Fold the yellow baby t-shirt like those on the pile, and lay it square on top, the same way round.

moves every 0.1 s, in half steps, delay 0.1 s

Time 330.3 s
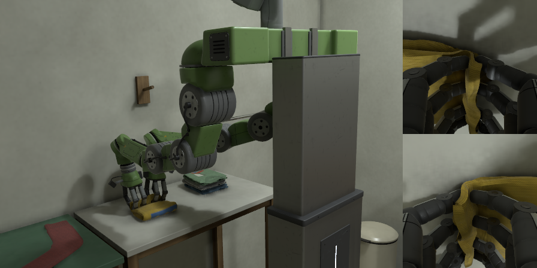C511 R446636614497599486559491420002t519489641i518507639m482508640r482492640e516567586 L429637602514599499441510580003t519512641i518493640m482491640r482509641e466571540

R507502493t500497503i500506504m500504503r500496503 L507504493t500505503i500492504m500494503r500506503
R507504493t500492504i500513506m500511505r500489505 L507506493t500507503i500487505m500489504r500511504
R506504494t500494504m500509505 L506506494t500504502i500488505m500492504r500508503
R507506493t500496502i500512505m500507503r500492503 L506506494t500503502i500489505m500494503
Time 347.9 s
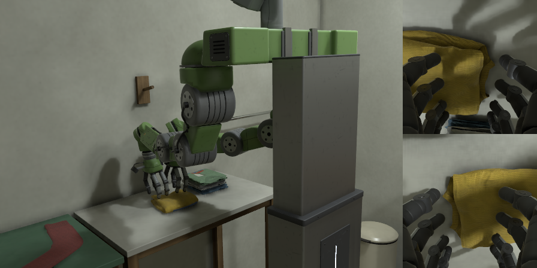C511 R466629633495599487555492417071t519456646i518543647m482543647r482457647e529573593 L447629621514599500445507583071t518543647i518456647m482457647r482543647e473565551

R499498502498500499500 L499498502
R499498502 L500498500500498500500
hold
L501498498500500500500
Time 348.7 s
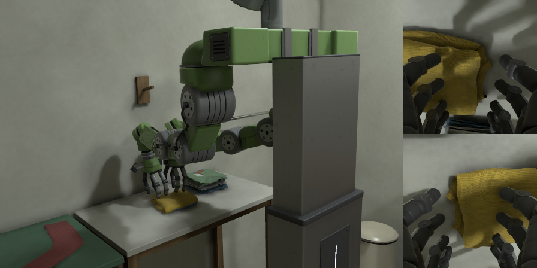C511 R465629634495599486555491417071t519456646i518543647m482543647r482457647e528571594 L447629622514599499445508583071t518543647i518456647m482457647r482543647e472563552

R505522496 L503520495
R503520495503500502500 L502520494
R502512497 L501512496502500501500m500499500
hold
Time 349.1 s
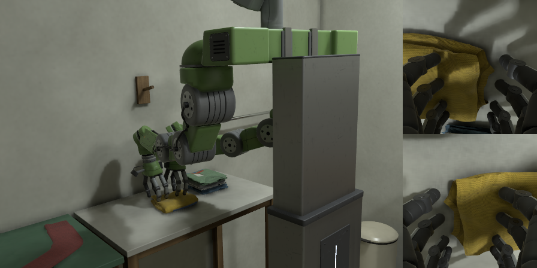C511 R465633634494599488555493417071t519456646i518543647m482543647r482457647e529574592 L447633621514599500445508583071t518543647i518456647m482457647r482543647e472566552

hold
hold
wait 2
R501500498 L502502497
R501506498 L504506498
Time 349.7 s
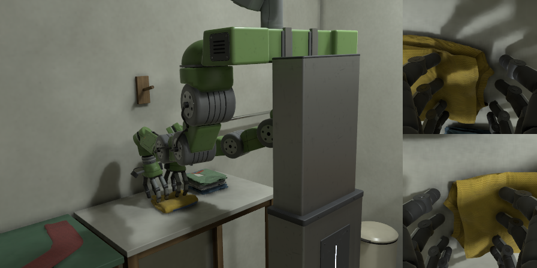C511 R465634634494599488555494417071t519456646i518543646m482543647r482457647e529575592 L447634621513599501445507583071t518543647i518456647m482457647r482543647e472566551

R502510497 L504510498
R502510497 L501510498
R501508498 L501512498
R501508498 L502512497i500501500
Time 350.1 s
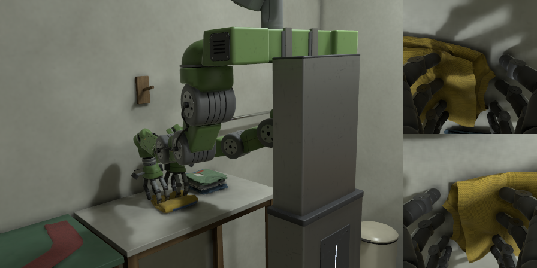C511 R465636634494599488555494417072t519456646i518544646m482543647r482457647e529575592 L447636622513599501445507583072t518543647i518455647m482456647r482543647e472567551

R501508498500500500500i500500501
R501506498 L502508497
hold
Ri500500501
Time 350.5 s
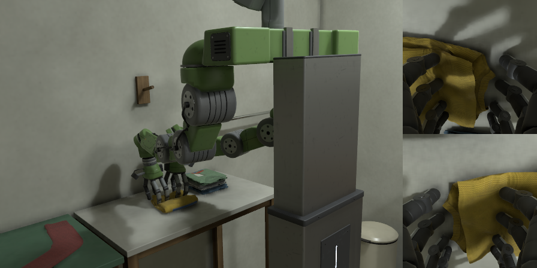C511 R465636634494599488555493417072t519456646i518544646m482543647r482457647e529575593 L447636622513599501445507583072t518543647i518455646m482456647r482543647e472566552

Lt500501500i500502501
R504506498
Rt500502500i500497500m500497500r500503500 L503508495t500499500m500502500r500499500
R503506495500500500500t500509499i500487499m500487499r500513499 L504508493498500499500t500493499i500511499m500510499r500490499
R506504492t500518498i500475496m500475496r500525496 L506508492t500484498i500523497m500522497r500478496
R507504493t500529493i500459489m500461488r500539488 L506508492t500472494i500539490m500538490r500462489
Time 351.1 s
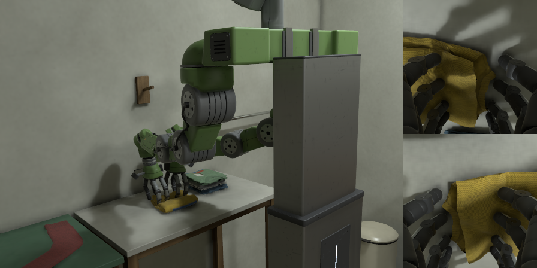C511 R465636633495599488555493417062t519462646i518539646m482536646r482464646e529575593 L447636621514599500445508583064t518540646i518459646m482461646r482538646e472566552

R506504494499500502500t500498501i500501501m500505501r500495501 L506506492t500478495i500531492m500529492r500472492
R503504495i500516504m500517504 L504504493500500500500t500509502i500488503m500487503r500514503
R503500495498500499500t500486504i500523506m500520505r500480505 L504502493498500499500t500517505i500475508m500474508r500525508
R507504490t500493502i500516503m500509501r500493501 L506502492t500517504i500472507m500471506r500526506
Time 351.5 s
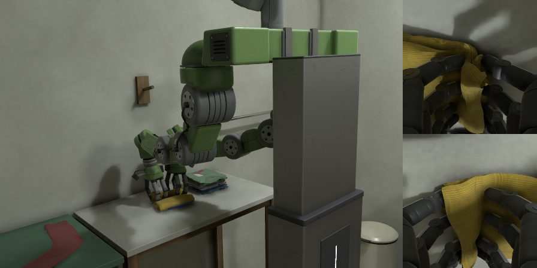C511 R466636633494599487555493417045t519468646i518529645m482531646r482470646e530576592 L448636620514599499445508583030t518526645i518480643m482479644r482520644e473567551

R507506490498500499500t500498501i500503502m500498500r500502500 L507506490t500504502m500484503r500506502
Rt500508499i500487498m500487498r500513498 L507508490498500499500i500490502r500498500
R506508492497500498500t500520495i500471492m500472492r500527492 L507510490t500496500i500502500m500502500r500495500
R507506493t500530489i500458482m500460483r500539483 L507510490t500494499i500507499m500508499r500495499
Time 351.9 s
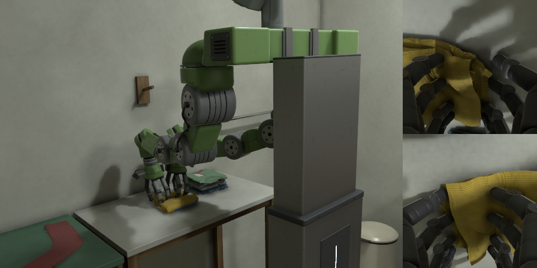C511 R467636631495599487555492417043t519470646i518529646m482527645r482474645e530576591 L448636619514599499445509583060t518536647i518460648m482460648r482533647e473567551

R507504493t500529488i500460480m500462481r500537481 L507508490498500496500i500512499m500512499r500494500
Rt500516495i500478491m500479492r500520492 L507508490t500494500i500511500m500506500r500495500
R504502493498500499500t500512497i500484494m500483494r500517494 L507508490t500495500i500512500m500506500r500495500
R504504493t500503501i500495500m500495500r500506500 L505508489498500499500t500495500i500506500m500506500r500496500
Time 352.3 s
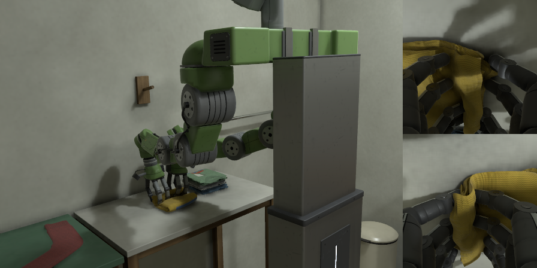C511 R468636630496599486555490417005t518487642i518508641m482509641r482490641e530576591 L449636618515599498445510583045t518530647i518468647m482470647r482527647e473567550

R504504493t500493503i500510505m500509504r500491504 L504506491t500495500i500506500
Rt500490503i500515505m500514504r500486504 Lt500494499i500510498m500509498r500491498
Rt500490503i500517505m500516504r500485504 Lt500483494i500526491m500524491r500475491
Rt500492502i500516504m500510502r500491502 Lt500477490i500535484m500534484r500466484
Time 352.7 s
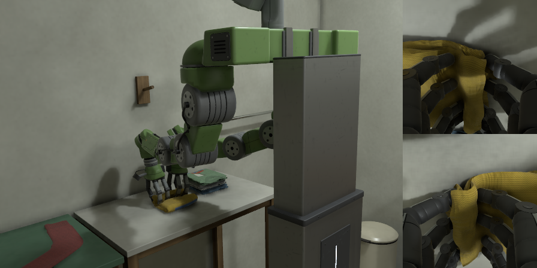C511 R468636630496599485555490417020t518480645i518516644m482518645r482481645e531576591 L450636617515599497445511583031t518523646i518475646m482478646r482520646e473568550

Rt500493502i500513503m500504501r500497501 Lt500485495i500522492m500520492r500480492
Rt500493501i500510502 L501504498t500496500i500507499m500508498r500493498
Ri500508502 Lt500499501i500502501m500503500r500497500
Rt500495501m500499500 Lt500500501i500500501m500501501r500499501
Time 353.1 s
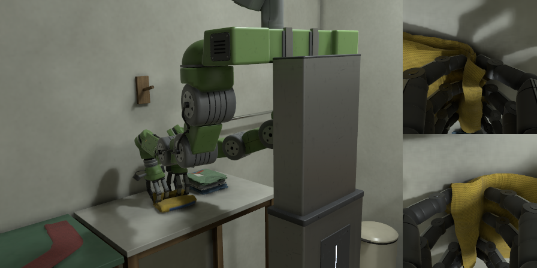C511 R468636630497599485555490417035t518476646i518526646m482525647r482476647e530576591 L450636617515599497445511583007t518513643i518490642m482490642r482508642e473568550

Rt500497501i500504501r500502500 Lt500501501i500498502m500500501r500500501
Rt500505499i500492498m500491497r500509497 L502506497i500497503m500499502r500501502
Rt500511497i500484495m500484495r500516495 Lt500501501i500496503m500498502r500502502
R503506495t500513496i500480494m500482494r500518494 L502506497m500497502r500502501
R502504497t500508498i500488497m500490497r500510497
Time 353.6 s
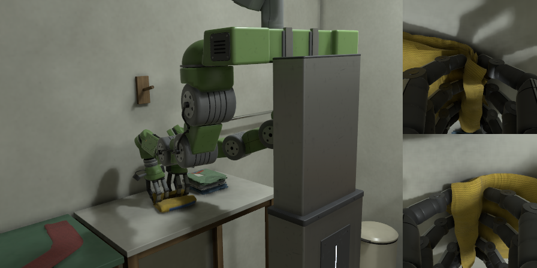C511 R468636630497599485555490417026t518480645i518522645m482517644r482484644e530576591 L450636618515599497445511583010t518515645i518489643m482488644r482511645e473568550

R501504498t500503500i500495500m500497500r500503500 Li500496502
Rt500500502i500500502m500501502r500499502
Rt500499502i500501502m500502502r500498502 Lt500500501i500495502m500497501r500501500
R502506497i500502502 Lr500501501
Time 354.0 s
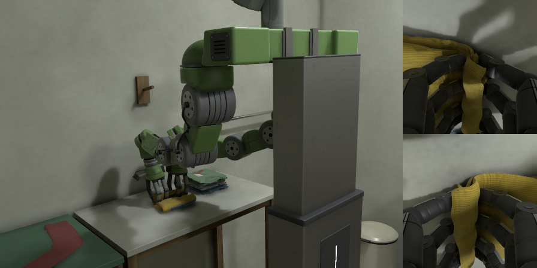C511 R468636630497599485555489417013t518485645i518514644m482511644r482489644e531576591 L450636618515599497445511583011t518516646i518488644m482488645r482512645e473568550

Ri500501502m500501501
R502508497m500501501r500499501
Rt500499501i500502502m500501501 Li500497502m500498501
Rm500501501r500499501 L503508495498500499500
R503506495497500501500t500498501i500503502m500503501r500497501 Lt500501500i500496502m500497501r500502500
R504506493m500504501r500497501 L504506493m500496501r500503500
R504508493497500498500t500498501m500504501r500496501 L506506492497500498500t500502500i500495502r500504500
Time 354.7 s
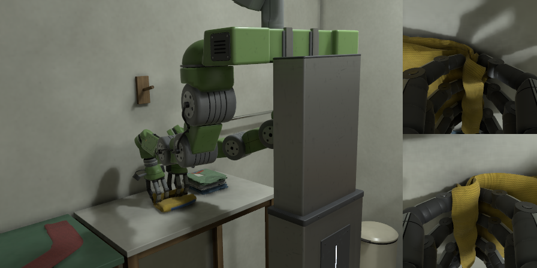C511 R468636630497599485555489417014t518485646i518514645m482513646r482486646e530576591 L450636618515599497445511583012t518516646i518487644m482487645r482513646e473568550

R504508493m500501501r500501500 Lt500500501m500498501r500501500
R506506492t500505498i500496499m500492497r500508497 L504506493t500494498i500503499m500506498r500492497
R506506492496500499500t500512495i500485494m500481492r500519492 L506506492499500497500t500486495i500515495m500518493r500479492
R506506492t500522490i500472486m500469483r500531483 L506506492498500496500t500477488i500529485m500530483r500467482
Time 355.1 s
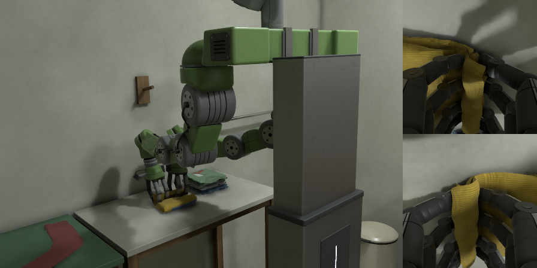C511 R468636629498599484555488417014t518484646i518514645m482514646r482486646e530576591 L450636617516599496445512582013t518516646i518486644m482486645r482514646e473567550

Rt500528484i500464476m500464475r500536475 L504504493t500472484i500536477m500536476r500463475
R505506496498500499500i500465477m500464475r500536475 L503502495498500499500i500535477
R505506496i500465477r500536475 L503504495498500499500t500473484m500536476
R506506494497500498500t501526485 L504504493
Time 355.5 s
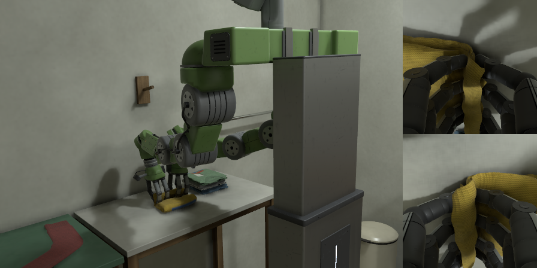C511 R469636628498598482555486418004t518490644i518510643m482509644r482492644e530576591 L451636616517598495445514582004t518511645i518491643m482490644r482508643e473567550

L504504493498500499500m500536476
L504506493
L503506495
hold
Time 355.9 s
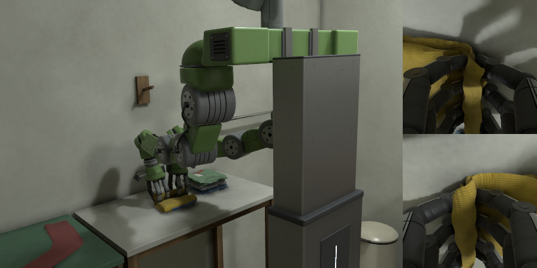C511 R469636628499598481555485418004t518490644i518510643m482509644r482492644e530576591 L451636616518598494445515582004t518511645i518491643m482491644r482508643e473567550

hold
L502508497
hold
R503506495
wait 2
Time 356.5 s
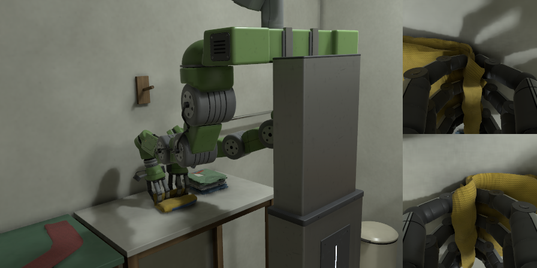C511 R469636628499598481555485418004t518490644i518510643m482509644r482492644e530576591 L451636616518598494445515582004t518511645i518491643m482491644r482508643e473567550

hold
R504502498500500500500 L503504495
R505498496 L504500493500500500500
R505492496502500501500 L504492493502500501500
R506482494503500502500 L504482493503500502500
R506474492505500503500 L506474492505500503500
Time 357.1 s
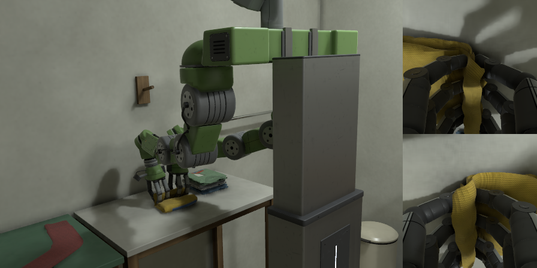C511 R469636628499598482555486418004t518490644i518510643m482509644r482492644e531576590 L451636616518598494445515582004t518511645i518491643m482491644r482508643e474567549

R507468490507500504500 L507468490507500504500
R508464491508500506500 L507464486508500506500
R509462489508500506500i500465477 L509462487508500506500
R512460486508500506500 L512460486510500507500i500534478
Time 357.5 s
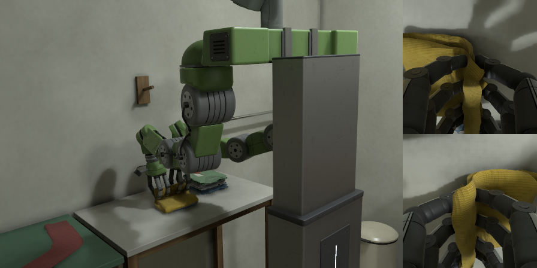C511 R470629626495599487556492417004t518490644i518510643m482509644r482492644e534578587 L452630614514599499445509583003t518511645i518491643m482491644r482508644e476569544

R512458486510500507500 L512458486510500507500
R511458488510500507500m500464475 L512458486510500507500r500464475
R509458489510498507500 L509458487510498507500
R508458491510498507500 L507460490510498507500
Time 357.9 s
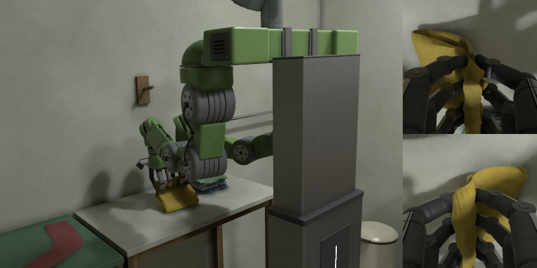C511 R472621624490599494556500417004t518490644i518509643m482509644r482492644e538579583 L454621612509599507444500583003t518511645i518491643m482491643r482508644e480571538

R504458493512498508500 L504458493512498508500
R502458497513498509500 L503456495511500509500
R503456499513498509500t500526484 L503458495511500509500
R503460499512500508500 L504462498512498508500
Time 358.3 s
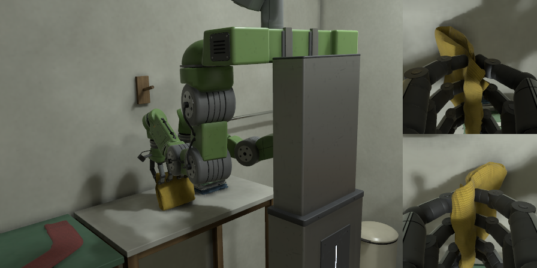C511 R473612623484599503557511418004t518489645i518509643m482509644r482492644e541579580 L455612610503599515444489582003t518511645i518492642m482491643r482508644e483571533

R501466498508500506500 L503466499510498507500
R501476498507500504500 L501474498507500504500
R501486498 L501484498505500503500
R501492498502500501500
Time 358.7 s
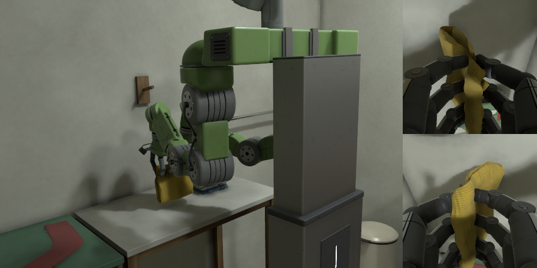C511 R473605623480597509556519420004t518489644i518509643m482508644r482492644e542579578 L455605610498598522444481581003t518511645i518492642m482491643r482508644e484571530

hold
hold
hold
hold
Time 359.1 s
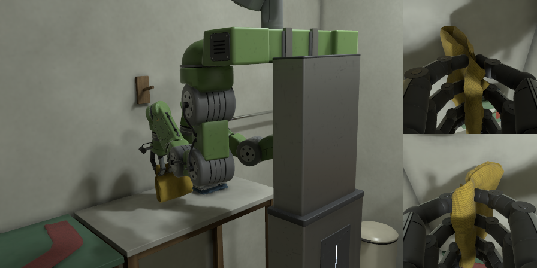C511 R473604623479597510556520420004t518489644i518509643m482508644r482492644e542579578 L455604611498597523444480580003t518511645i518492642m482491643r482508644e485572530

hold
hold
R500496500502500501500 L500496500502500501500
R498492503505498503500 L498490503503498502500
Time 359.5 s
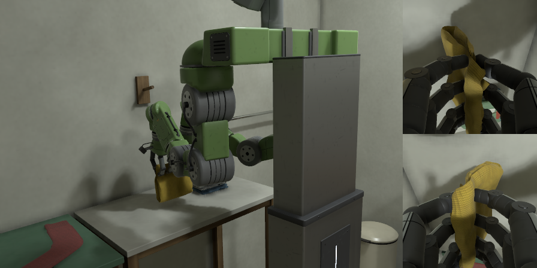C511 R473604623479597510556520420004t518489644i518509643m482508644r482492644e542579578 L455604611498597523444480580003t518511645i518492642m482491643r482508644e485572530

R494484508508498506500 L493484507507498504500
R491478513509500508500i500466478 L491476511509498508500
R489472517511500509500 L488472514512498511500
R488470518513498509500 L488468518515498510500
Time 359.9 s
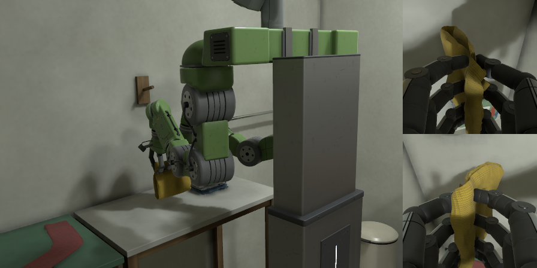C511 R471601626476596514556526421004t518489645i518509643m482508644r482492644e542579578 L453602612494596527444475579003t518511645i518492642m482491643r482508644e485572530

R485470519515498510500 L486470522515498510500
R483472522515498510500 L483470522514498512500
R481476526514498512500 L480476523514498512500
R478480529512498511500 L478480526513500509500t500472483
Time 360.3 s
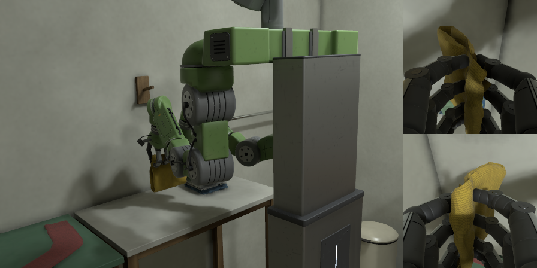C511 R468595630469592523555537425003t518489645i518508642m482508644r482491644e541579579 L450595617487592536445463575003t518511645i518492642m482491643r482508644e485572531

R477484531512500511500r500537474 L476484529513500509500r500463474
R476486532513500509500 L474484531513498509500
R474486531513498509500 L476488529512498511500
R476486529512498508500 L476486529511498509500
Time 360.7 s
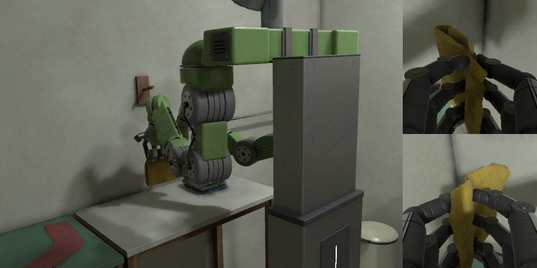C511 R463592636463588530553546429003t518489645i518508642m482508643r482491644e539579581 L445592623482588543447454571003t518511645i518492642m482492643r482509644e483573533

R479488527511498509500 L479488527512498508500
R482490524509500508500 L482488524510498507500
R487492516508500506500 L487492516508500506500m500535476
R493494510505500503500 L492494509
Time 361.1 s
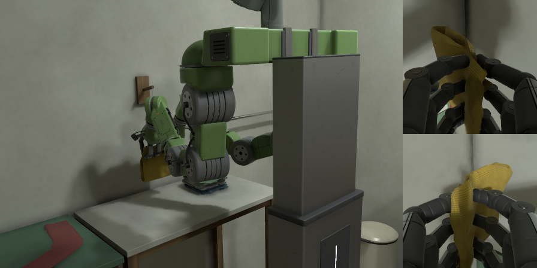C511 R457590644458583537551555434003t518489645i518508642m482508643r482491644e537579582 L439589630476583550449445566003t518511645i518492642m482492643r482509644e482573536

R498496503 L497498501503500502500
L501496498
hold
hold
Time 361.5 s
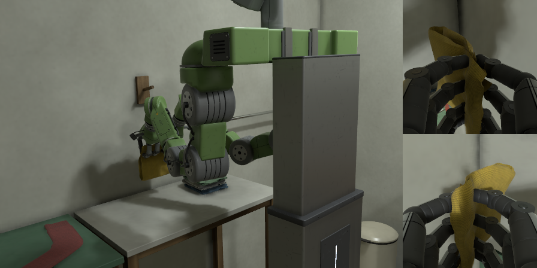C511 R456589645456581538550557435003t518489645i518508642m482508643r482491644e536579583 L438589632475581552450443565003t518511645i518492642m482492643r482509644e482573536

hold
hold
B501493500
B502482500
B503469500
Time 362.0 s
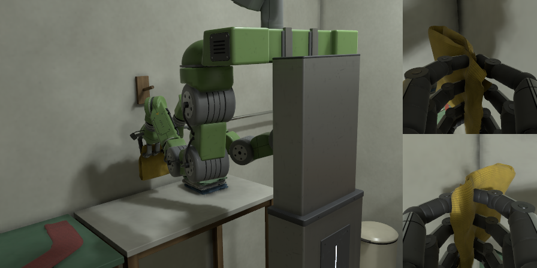C511 R456589645456581538550557435003t518489645i518508642m482508643r482491644e537579583 L438589632475581552450443565003t518511645i518492642m482492643r482509644e482573537

B503457499
B504448499
B505443499
B506440499
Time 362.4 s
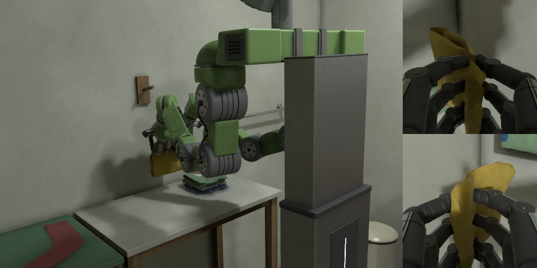C511 R469589658457582538550557435003t518489645i518508642m482508643r482491644e549579595 L451589644475581552450443565003t519511645i518492642m482492643r482509644e494573549

B505441499
B505445500
B504452500
B504461499
